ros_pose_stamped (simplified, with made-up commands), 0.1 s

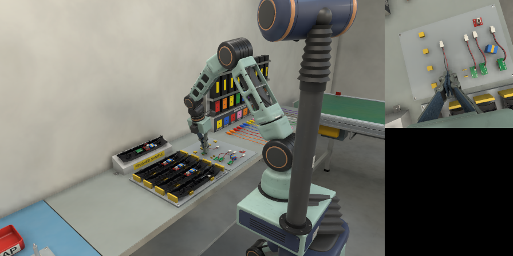R 496 -163 837, 0 -28 -96, -100 0 0, 0. Base. Camera -306 800 1448, 63 -68 -37, -74 -67 -3
pose: {position: {x: 0.4960, y: -0.1630, z: 0.8370}, orientation: {x: 0.699, y: -0.702, z: 0.099, w: 0.098}}
gripper: {position: 0.0000}
base: {forward: 0.0000, left: 0.0000, turn_left: 0.000}

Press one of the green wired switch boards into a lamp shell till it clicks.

pose: {position: {x: 0.4960, y: -0.1630, z: 0.8371}, orientation: {x: 0.699, y: -0.702, z: 0.098, w: 0.098}}
base: {forward: 0.0000, left: -0.0001, turn_left: 0.000}
